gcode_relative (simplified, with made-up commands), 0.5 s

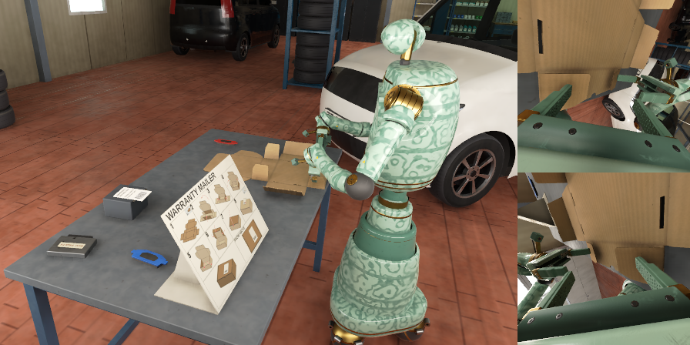R 349 -96 870, -4 80 -60, 2 -60 -80, 110. L 343 31 871, 2 -80 -60, 2 -59 80, 110. Base. Camera 202 1614 1571, 22 -88 -43, -96 -26 4

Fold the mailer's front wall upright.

T1 G91 G1 X33.6 Y-35.2 Z16.6 A-14.6 B-1.0 C-0.1 S110.0
T2 G91 G1 X-6.0 Y38.7 Z13.0 A14.2 B1.2 C-0.2 S110.0
